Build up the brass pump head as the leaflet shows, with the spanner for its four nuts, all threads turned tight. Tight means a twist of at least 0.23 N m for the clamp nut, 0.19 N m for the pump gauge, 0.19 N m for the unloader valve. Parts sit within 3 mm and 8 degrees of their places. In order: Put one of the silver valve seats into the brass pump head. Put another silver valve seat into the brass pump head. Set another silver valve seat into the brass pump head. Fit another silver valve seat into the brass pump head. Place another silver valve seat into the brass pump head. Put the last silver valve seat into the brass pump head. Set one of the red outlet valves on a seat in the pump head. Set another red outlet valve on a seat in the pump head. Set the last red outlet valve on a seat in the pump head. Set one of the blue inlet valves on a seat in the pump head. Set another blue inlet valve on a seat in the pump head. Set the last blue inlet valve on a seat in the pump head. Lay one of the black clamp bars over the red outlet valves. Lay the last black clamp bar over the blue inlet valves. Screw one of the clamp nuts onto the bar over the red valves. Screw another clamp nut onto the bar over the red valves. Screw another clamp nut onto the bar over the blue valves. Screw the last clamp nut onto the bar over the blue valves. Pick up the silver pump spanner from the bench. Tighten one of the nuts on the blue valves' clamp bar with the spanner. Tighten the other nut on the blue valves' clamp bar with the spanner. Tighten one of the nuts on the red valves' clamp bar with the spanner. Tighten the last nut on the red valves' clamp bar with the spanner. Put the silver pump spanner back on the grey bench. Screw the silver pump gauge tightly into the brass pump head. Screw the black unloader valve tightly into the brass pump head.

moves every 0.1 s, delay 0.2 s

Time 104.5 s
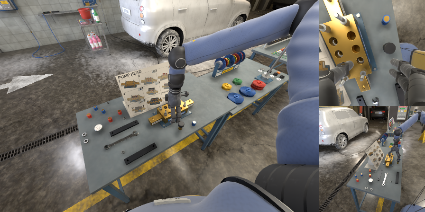C547 R520646375500600500520500402100t500438677i515560678m485560678e619520368 E485546

R460487488500490499500t500509500i500488497m500489499
R450494485500487500500t500505500i500488489m500488491e453493518
R445501483500485500500t500509491i500488485m500488486e446495519
R444505483500485500500t500511486i500488485m500488483e443501519
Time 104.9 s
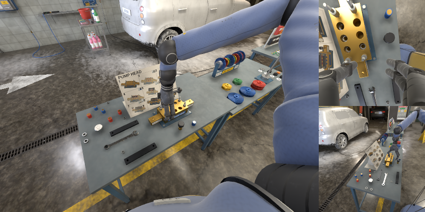C547 R507640372500600500531500405076t500449677i515546677m485548678e609514372 E485546

R444508482500486501500t500512483i500489491m500490489e443504516
R444508482500486501500t500511489i500496496m500496495
R445508482500485501500i500497499m500497499
R444508483500485501500t500505499i500498500m500496500
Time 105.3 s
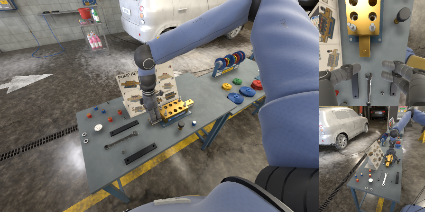C547 R485642365500600500550500413047t500463662i515531660m485533661e584512379 E485546

R444509483500485501500t500501503i500499500m500499500e441507506
R444509483500485500500t500496505i500495499m500495499
R444509482500486500500t500501499i500499500m500499500
R444509482500486501500
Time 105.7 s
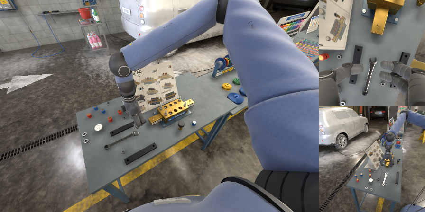C547 R462646358501600500568500426039t500468660i515529660m485530660e559515383 E485546

R444508483501485501500e445507495
R445508483501485501500e444506492
R444508482500485501500e446506490
R444509482500486501500
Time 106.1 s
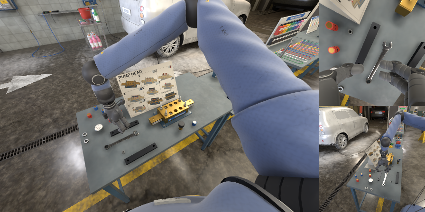C547 R439650351501600500582499442036t500470659i515528660m485528660e533517382 E485546

R444509483500486501500
R444509484501485501500
R445508483501485501500
R447508483500486501500e450509479
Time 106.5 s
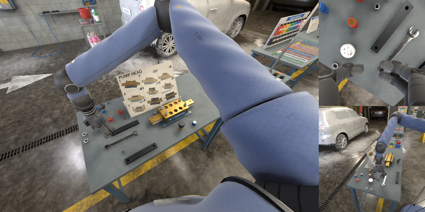C547 R416654345501600500592499460036t500470658i515528660m485528660e510520377 E485546

R453507485500488501500e456506479
R461506488501490501500
R473504491501493501500
R483502494500495501500
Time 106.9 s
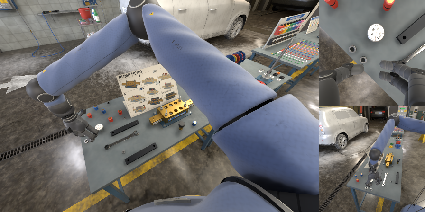C547 R395658339501600500598499479036t500470658i515528660m485528660e490523368 E485546

R492500497
hold
hold
hold
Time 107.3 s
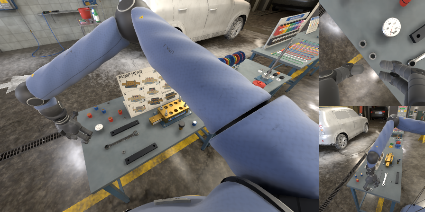C547 R389659337500600500599500485036t500470658i515528660m485528660e482524364 E485546

hold
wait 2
R501500500
hold
hold
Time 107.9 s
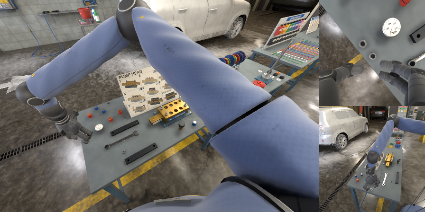C547 R389659337500600500599500485036t500470658i515528660m485528660e482524364 E485546

hold
R501505503
R501511507
R501518509
R500521509
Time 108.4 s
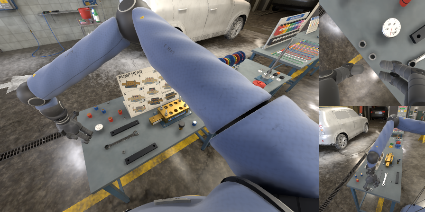C547 R389660338500600500599500485036t500470658i515528660m485528660e482525365 E485546

R500522505
R500520502
R500515499
R500510498
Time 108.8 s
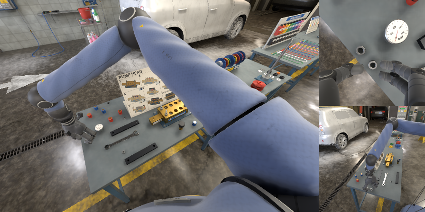C547 R389669341500600500599500485036t500470658i515528660m485528660e482531365 E485546

R500504499
hold
hold
Ri500501501
